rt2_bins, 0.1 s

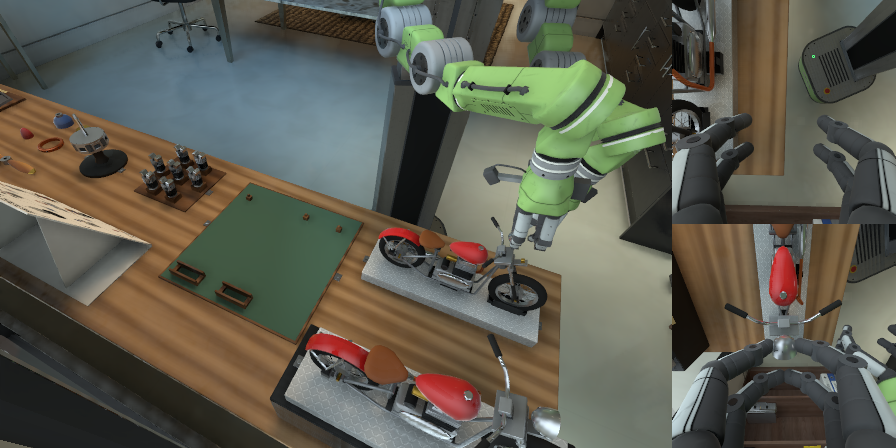R 609 17 233, 7 17 -98, -91 41 0, 19, tips 18 -17 146, 18 18 146, -18 6 142, -18 -5 142. L 471 114 132, -10 -22 -97, -91 42 0, 71, tips 19 44 146, 18 -43 147, -18 -43 147, -18 44 147. Base. Camera 989 -327 689, -66 1 -75, -1 100 2

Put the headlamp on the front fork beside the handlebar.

0 129 131 122 129 128 128 246 128 128 128 128 128 128 128 128 128 128 128 128 128 128 128 128 128 128 113 128 128 128 128 128 128 128 128 128 128 128 128 128 128 128
